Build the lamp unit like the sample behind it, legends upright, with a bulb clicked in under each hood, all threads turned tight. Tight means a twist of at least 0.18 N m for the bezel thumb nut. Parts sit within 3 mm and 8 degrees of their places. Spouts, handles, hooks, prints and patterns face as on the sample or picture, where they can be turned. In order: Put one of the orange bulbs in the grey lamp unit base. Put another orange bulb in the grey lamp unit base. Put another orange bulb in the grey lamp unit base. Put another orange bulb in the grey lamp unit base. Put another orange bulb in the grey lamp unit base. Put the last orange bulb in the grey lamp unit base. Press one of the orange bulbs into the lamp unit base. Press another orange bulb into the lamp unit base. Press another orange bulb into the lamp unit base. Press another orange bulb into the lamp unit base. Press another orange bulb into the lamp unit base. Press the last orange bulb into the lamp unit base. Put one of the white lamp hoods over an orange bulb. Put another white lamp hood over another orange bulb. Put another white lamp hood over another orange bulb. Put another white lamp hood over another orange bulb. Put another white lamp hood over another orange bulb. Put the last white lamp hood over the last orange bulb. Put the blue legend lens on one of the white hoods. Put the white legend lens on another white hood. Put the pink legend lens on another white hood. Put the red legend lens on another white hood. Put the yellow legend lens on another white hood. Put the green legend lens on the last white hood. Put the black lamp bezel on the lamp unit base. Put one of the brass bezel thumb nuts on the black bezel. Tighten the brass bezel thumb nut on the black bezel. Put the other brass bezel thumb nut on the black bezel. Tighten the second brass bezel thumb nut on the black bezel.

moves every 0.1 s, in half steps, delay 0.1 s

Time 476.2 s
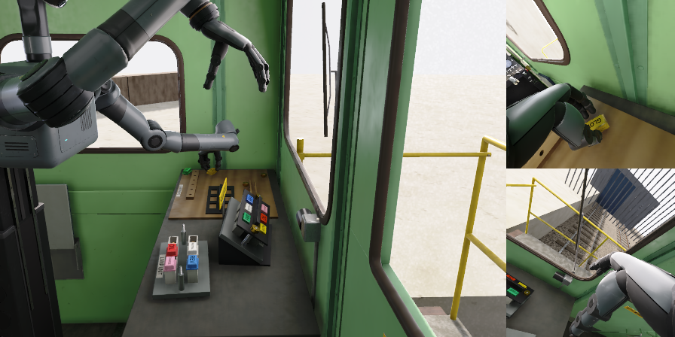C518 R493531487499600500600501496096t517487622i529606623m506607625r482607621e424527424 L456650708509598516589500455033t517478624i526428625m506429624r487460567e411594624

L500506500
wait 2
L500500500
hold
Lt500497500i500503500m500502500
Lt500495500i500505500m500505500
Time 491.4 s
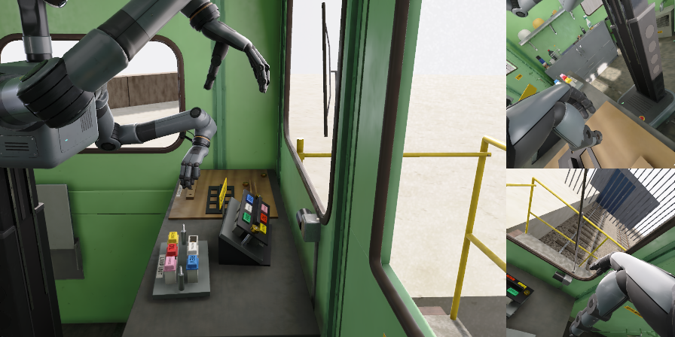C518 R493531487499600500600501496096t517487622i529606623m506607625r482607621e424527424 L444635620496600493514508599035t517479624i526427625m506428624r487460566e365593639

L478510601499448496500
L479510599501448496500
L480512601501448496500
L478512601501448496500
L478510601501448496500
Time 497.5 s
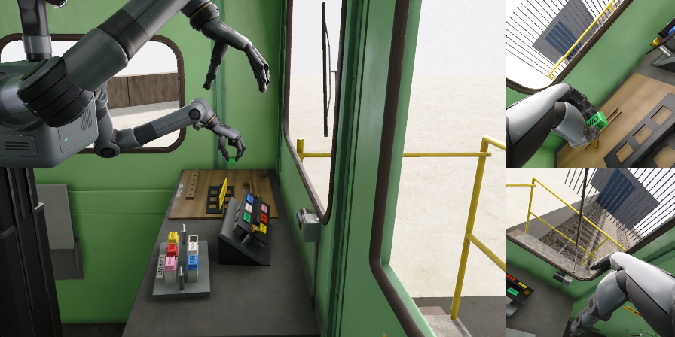C518 R493531487499600500600501496096t517487622i529606623m506607625r482607621e424527424 L483617642512599510401511508017t517471623i525437625m506437624r487458557e370602628

L528468396500496500500
L524466395500496500500
L515466394500494500500
L509466393500494500500
L503468392498496500500
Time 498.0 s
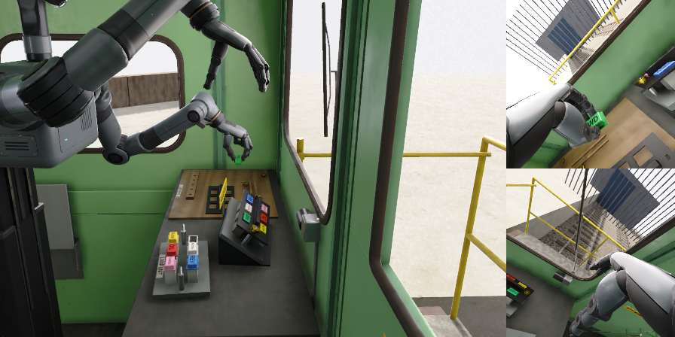C518 R493531487499600500600501496096t517487622i529606623m506607625r482607621e424527424 L489609614512599511401511503017t517471623i525437625m506437624r487458557e381606622

L495468391498496500500
L488468390500496500500
L482470391500494500500
L479474394
L473480395500496500500
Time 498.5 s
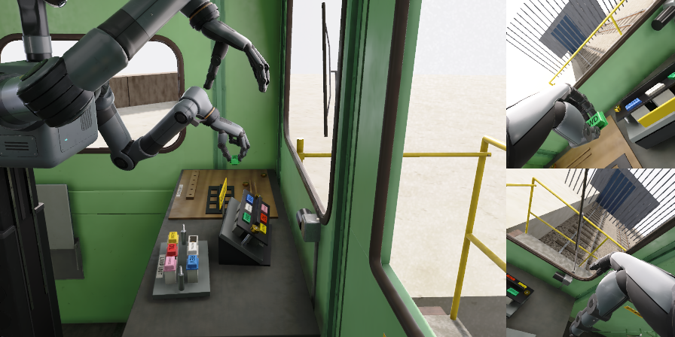C518 R493531487499600500600501496096t517487622i529606623m506607625r482607621e424527424 L486600582511599511401512498017t517471623i525437625m506437624r487458557e394609611

L467486394500494502500
L461494395498494502500
L457502396498496500500
L455516400500496500500
L455532408500496500500
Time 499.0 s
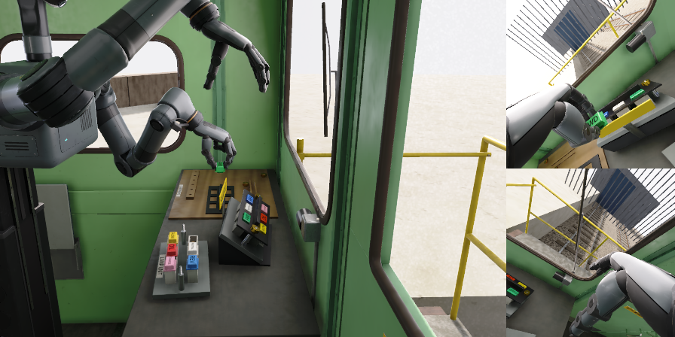C518 R493531487499600500600501496096t517487622i529606623m506607625r482607621e424527424 L476600554511599512401512493017t517470623i525437625m506437624r487458557e399611598

L456552416500494502500e483510472
L457568424498494502500e475510482
L459580432498496500500
L462584439498496500500
L467586449
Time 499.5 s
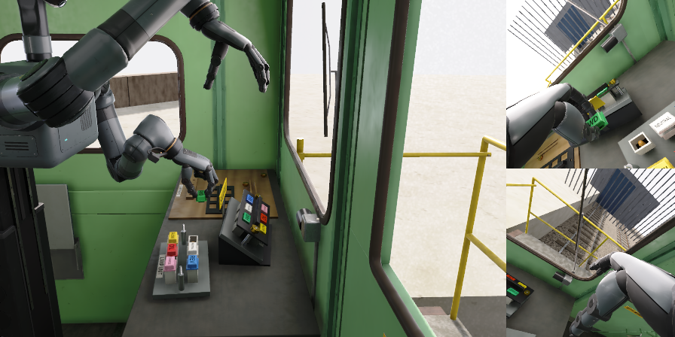C518 R493531487499600500600501496096t517487622i529606623m506607625r482607621e424527424 L465616536510599512401511488017t517470623i525437625m506437624r487458557e394613594

L473584460
L484572476500500500500
L492556491
L498536498
L500520502e501500508
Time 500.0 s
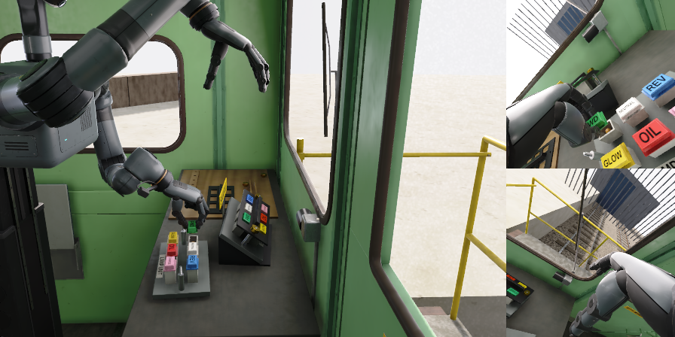C518 R493531487499600500600501496096t517487622i529606623m506607625r482607621e424527424 L460634528510599512401511487017t517470623i525437625m506437624r487458557e386614593

L500510500
L500508500
hold
hold
hold
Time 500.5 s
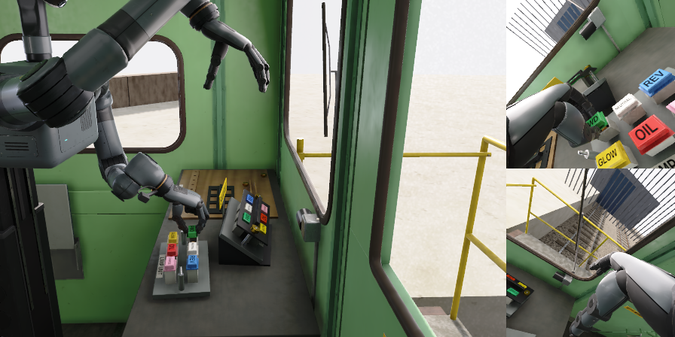C518 R493531487499600500600501496096t517487622i529606623m506607625r482607621e424527424 L460637528510599512401511487017t517470623i525437625m506437624r487458557e386615594

hold
L500502502498500502500
L500504500
L502504500498500502500
L502504500498500502500
L500506500
L500510500
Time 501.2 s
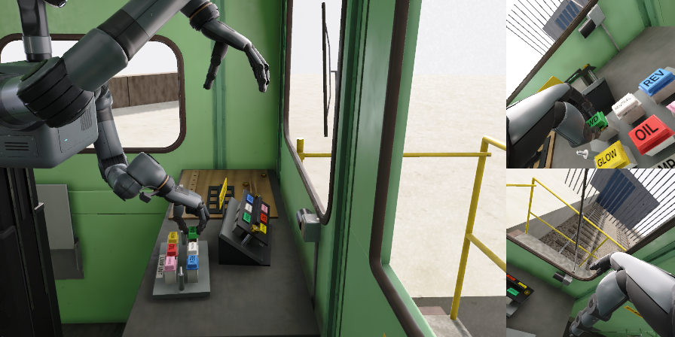C518 R493531487499600500600501496096t517487622i529606623m506607625r482607621e424527424 L461638528508599511401509487017t517470623i525437625m506437624r487458557e386615594

L500510500
L500510500
L498510500
L498510500
L500508500
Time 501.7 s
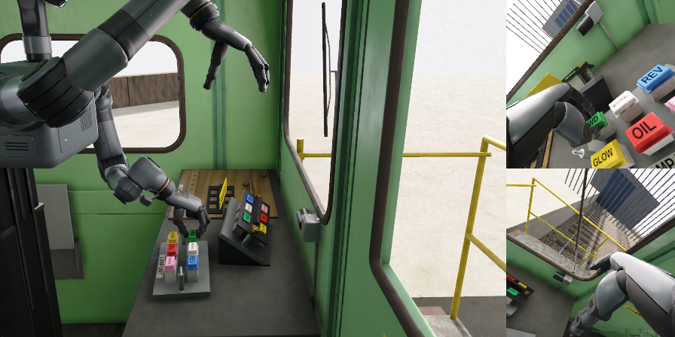C518 R493531487499600500600501496096t517487622i529606623m506607625r482607621e424527424 L460641528507599510401509487017t517470623i525437625m506437624r487458557e385615595

L500506500
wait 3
Lt501492498i500504499m500503499
Lt500499500i500500501m500501500
Lt500501500i500499500m500499500
Lt500502500i500498500m500498500
Lt500502500i500498499m500498500
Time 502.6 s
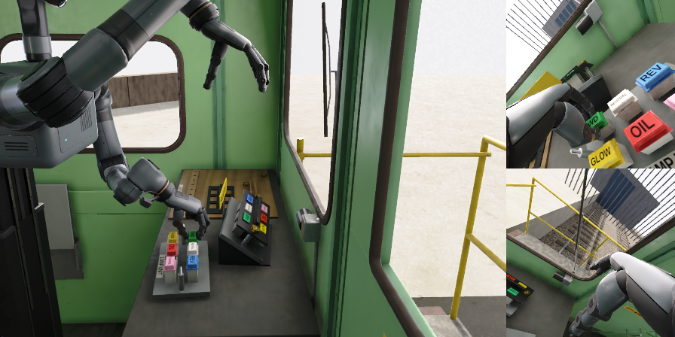C518 R493531487499600500600501496096t517487622i529606623m506607625r482607621e424527424 L460642528508599510401509487020t516472623i525435625m506435624r487458557e385615595

Lt500503500i500497500m500497500
Lt500506500i501494500m500495500r500501504
Lt501506500m500495500r500502506
Lr500502507
Lt500501500i500499500r500501506
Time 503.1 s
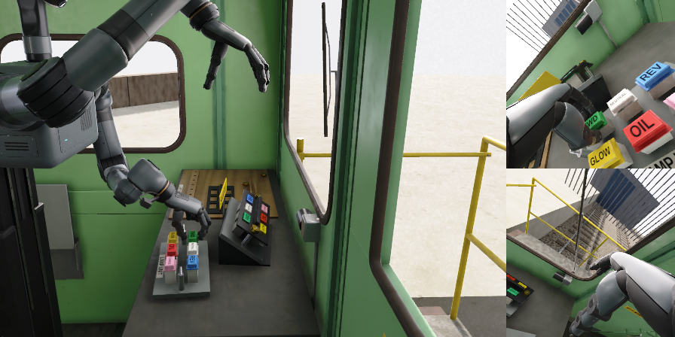C518 R493531487499600500600501496096t517487622i529606623m506607625r482607621e424527424 L460642528507599510401509487032t517479623i526429625m506430624r487460562e385615595

L500490500t500499500
L500470500
L500442500r500500501
L500418500e522498484
L501402504500502502500r500500501e531496479
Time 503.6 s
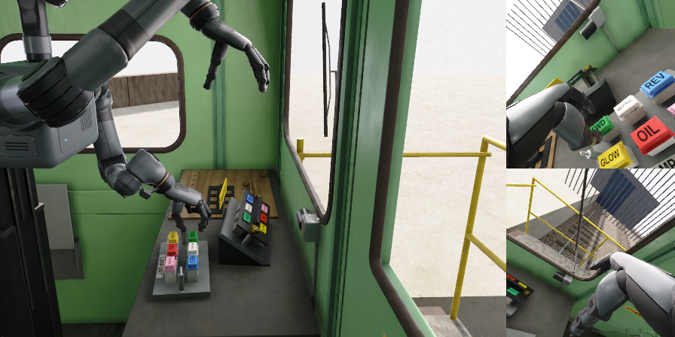C518 R493531487499600500600501496096t517487622i529606623m506607625r482607621e424527424 L460631528508599510401509487032t517478623i526429625m506429624r487460566e387614593

L501394508498502502500e534494474
L503406534498502502500
L508438572498502502500
L512466601496502503500
L512478614
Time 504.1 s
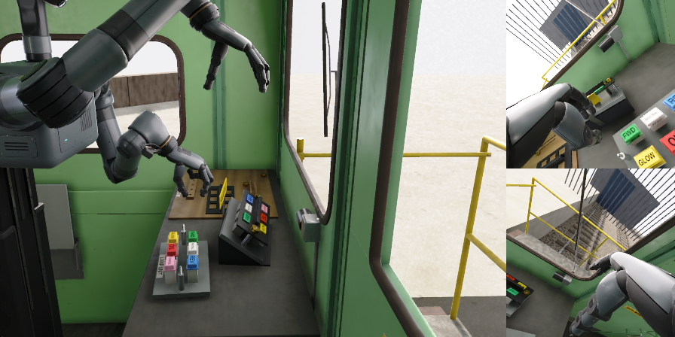C518 R493531486499600500600501496096t517487622i529606623m506607625r482607621e424527424 L462611539506599508401507489032t517478623i526429625m506429624r487460567e391614592

L512486614498502502500
L512496614498500502500
L512508612498500502500e451488561
L512520610498502502500
L513530607498502500500
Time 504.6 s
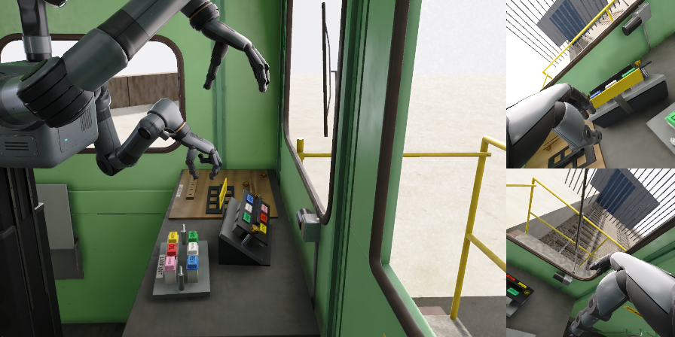C518 R493531487499600500600501496096t517487622i529606623m506607625r482607621e424527424 L466611572503600505401504490032t517478623i526429625m506429624r487460567e377611611

L511542606498500500500
L510550602498500502500
L510554600498500502500
L512554599498502500500
L512554597496502501500
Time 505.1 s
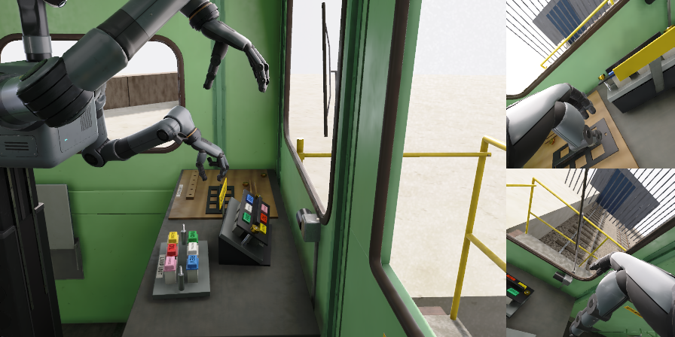C518 R493531487499600500600501496096t517487622i529606623m506607625r482607621e424527424 L469624599502600503400502492032t517478623i526429625m506429624r487460567e362607620

L510554600
L510554600498500502500
L509552596498500502500
L510548588
L508540574500500500500
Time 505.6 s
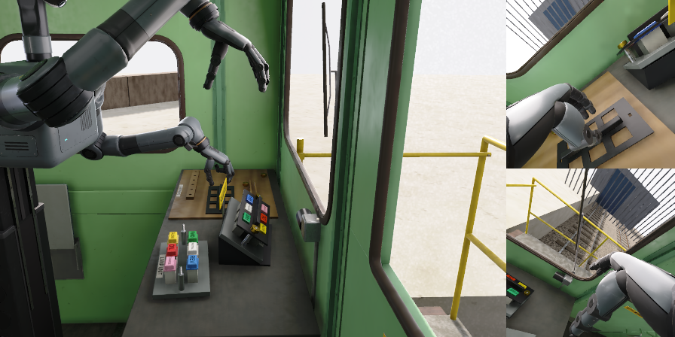C518 R493531487499600500600501496096t517487622i529606623m506607625r482607621e424527424 L471636623500600500400500493032t517478623i526429625m506429624r487460567e359603624

L505530556
L503518534500500500500
hold
L500500502
hold
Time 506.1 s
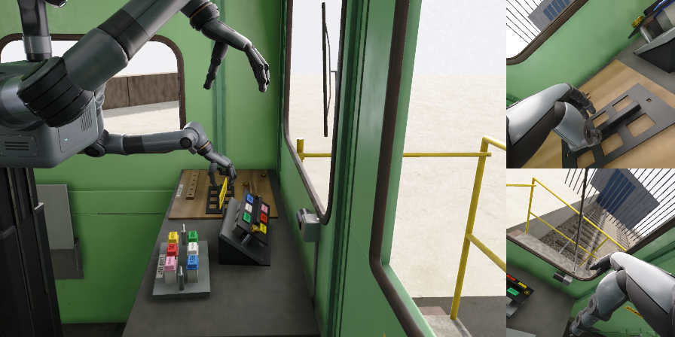C518 R493531487499600500600501496096t517487622i529606623m506607625r482607621e424527424 L473642633500600500400500493032t517478623i526429625m506429624r487460567e360601627

hold
L498508498
L494516499
L494520499
L496522499502500498500
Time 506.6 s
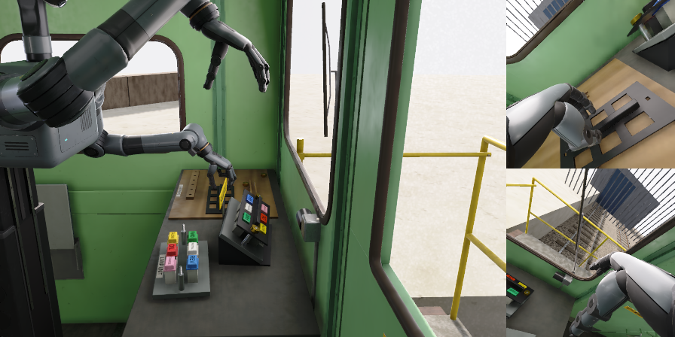C518 R493531487499600500600501496096t517487622i529606623m506607625r482607621e424527424 L472645633500600500400500493032t517478623i526429625m506429624r487460567e359602626

L498524498
L500522498
L500516500
L500510502
L500506500
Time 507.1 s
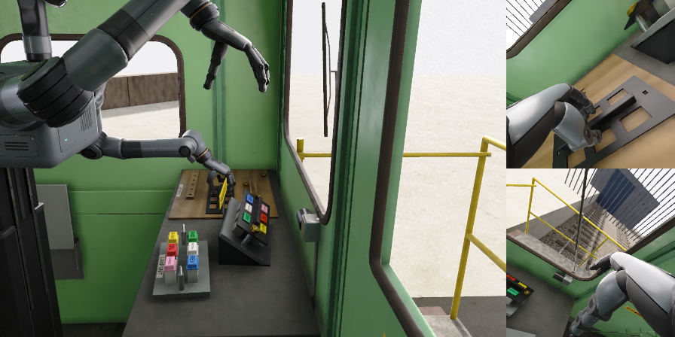C518 R493531487499600500600501496096t517487622i529606623m506607625r482607621e424527424 L472650633500600501400501493032t517478623i526429625m506429624r487460567e358603625

hold
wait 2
Lt500496500i499505500m500504500
hold
Lt500496500i499506500m500504500
Lt500497500i499506500m500504500
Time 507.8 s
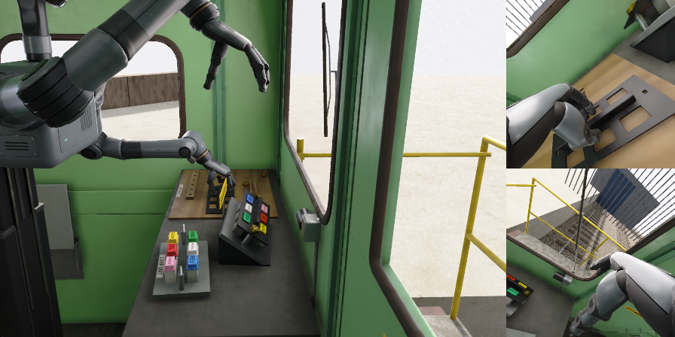C518 R493531487499600500600501496096t517487622i529606623m506607625r482607621e424527424 L472650633501600501400501493026t517475623i525432625m506432624r487460567e358603625

Lt500497500i499506500m500504500
Lt500497500i499506499m500504500
Lt500497500i499506499m500505500
Lt500496500i499506500m500504500
Li500499500m500505500
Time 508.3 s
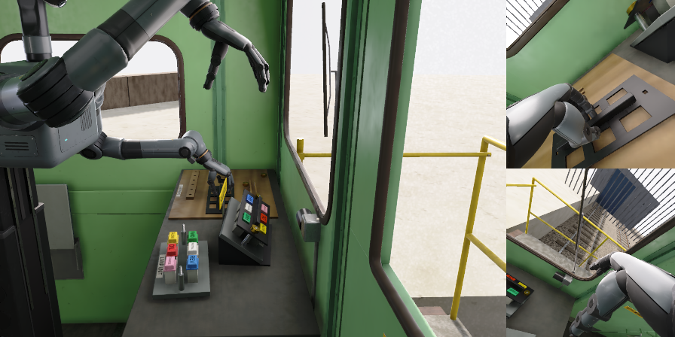C518 R493531487499600500600501496096t517487622i529606623m506607625r482607621e424527424 L472650633501600501400501493014t517471623i525441624m506438624r487460567e358603625

Lt500496500i500498500m500505500
Lt500501500m500505500
Lt499500500i500501500m500500499
Lt501488496i499506498m500505497r500500499
Lt503475491i499512496m500509495r500500497
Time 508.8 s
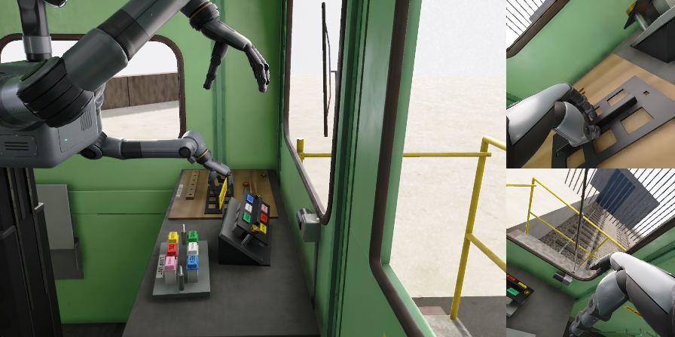C518 R493531487499600500600501496096t517487622i529606623m506607625r482607621e424527424 L472650633501600501400501493009t517468623i524442624m506443624r487460567e358603625

Lt504468486i499515494m500514493
Lt504471487r500500497
L498488498i499515494m500515493r500500497
L495472493r500500497
L484460478t504472488r500500497
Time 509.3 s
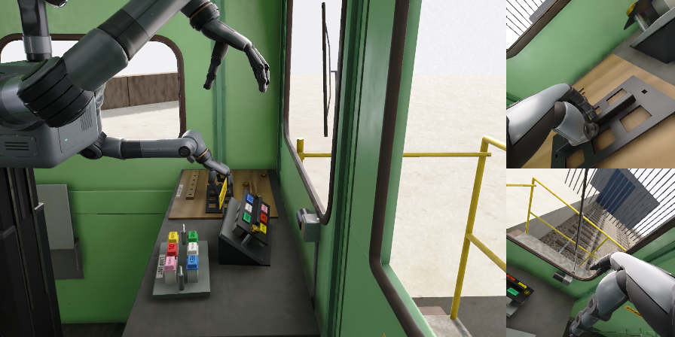C518 R493531487499600500600501496096t517487622i529606623m506607625r482607621e424527424 L471649633500600501400500493006t517465622i524443624m506443624r487460562e358603625

L467456457r500500497
L451458433
L446462418r500499498
L453466408
L466468404498498500500
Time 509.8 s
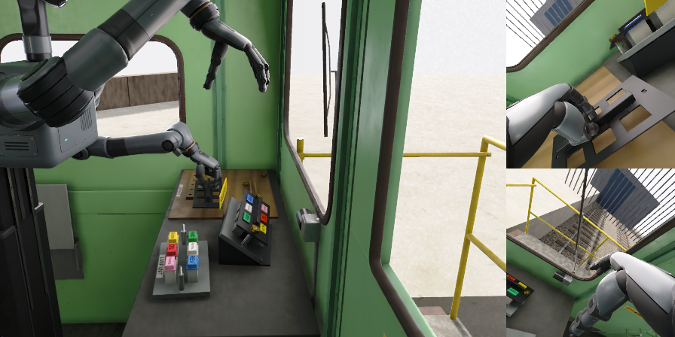C518 R493531487499600500600501496096t517487622i529606623m506607625r482607621e424527424 L461639617501600501400501493006t517465623i524443624m506443624r487459559e349602621

L478470398r500499499
L485472395500498502500
L491474396500498502500
L493474396r500499499
L495474393498498500500
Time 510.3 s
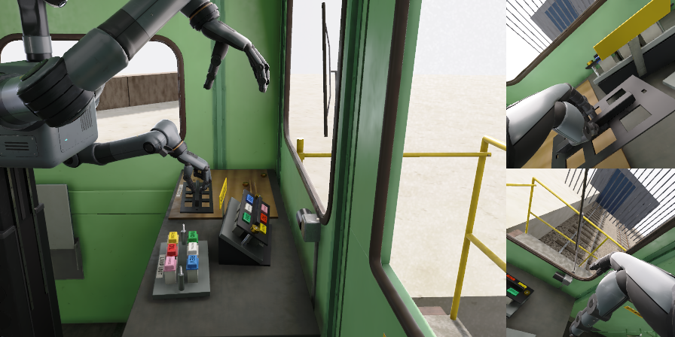C518 R493531487499600500600501496096t517487622i529606623m506607625r482607621e424527424 L456631590500600501400500490006t517465623i524443624m506443624r487458557e347606611

L495476393
L497480393
L499482393
L501486392500498500500e552520457
L501490391e569516479
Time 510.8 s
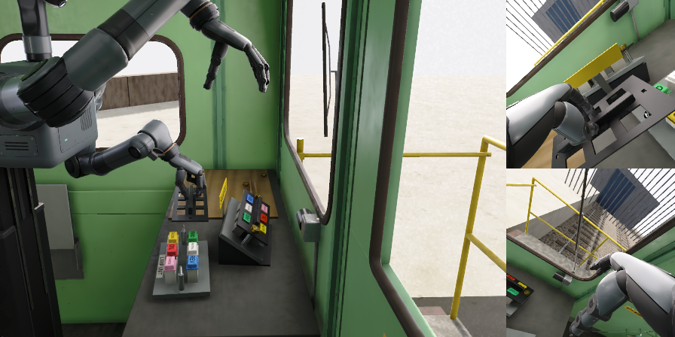C518 R493531487499600500600501496096t517487622i529606623m506607625r482607621e424527424 L455626561500600501401500489006t517465623i524443624m506443624r486457557e357612600

L503494392e586512494
L503496394498498502500e591508487
L503496394e584506466
L503496392e564502443
L504496396e545500430
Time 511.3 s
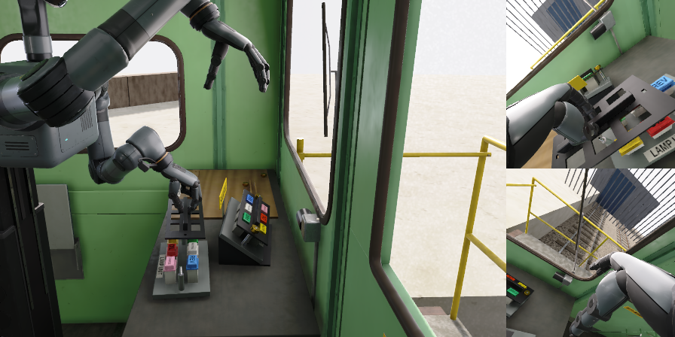C518 R493531487499600500600501496096t517487622i529606623m506607625r482607621e424527424 L455625529500600501401500487006t517465623i524443624m506443624r486457557e381615590

L502498400500498500500e535496429
L501506419
L501514445
L501518471
L500514490
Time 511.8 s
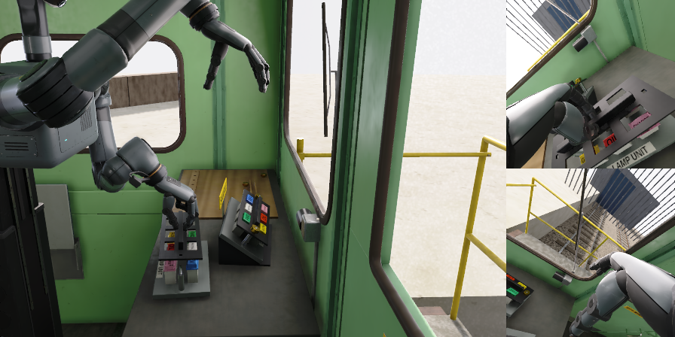C518 R493531487499600500600501496096t517487622i529606623m506607625r482607621e424527424 L456628511500600501401500486006t517465623i524443624m506443624r486457557e387614577

L500510498
L498508502
L500506500
L500502500
hold
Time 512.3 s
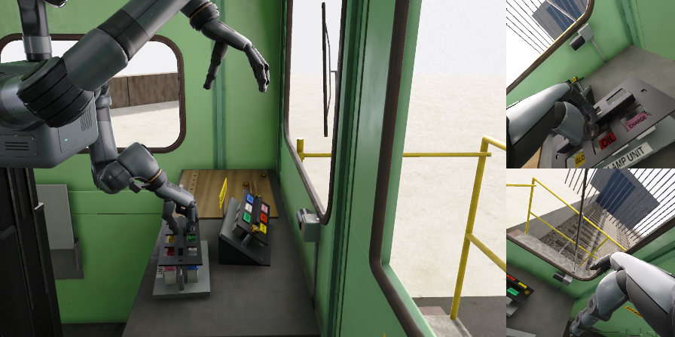C518 R493531487499600500600501496096t517487622i529606623m506607625r482607621e424527424 L456630510500600501401500486006t517465623i524443624m506443624r486457557e386614577

hold
L500500500499502496500
L500502500501504494500
L498502500503504493500
L500502500503504493500
L500504498
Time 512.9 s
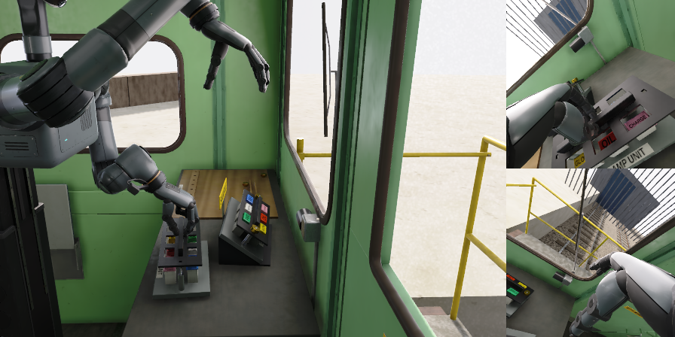C518 R493531487499600500600501496096t517487622i529606623m506607625r482607621e424527424 L456631510504600502401504489006t517465623i524443624m506443624r486457557e386615579

L500506500500502498500
L498504500
hold
Lt504473488i499516493m500515491
hold
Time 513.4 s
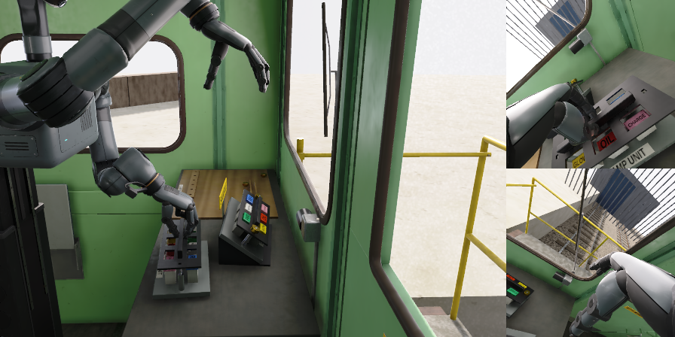C518 R493531487499600500600501496096t517487622i529606623m506607625r482607621e424527424 L456632510505600502401505490006t517465623i524443624m506443624r486457557e386615580

hold
hold
L500500500
L502502500
L500506500500498500500
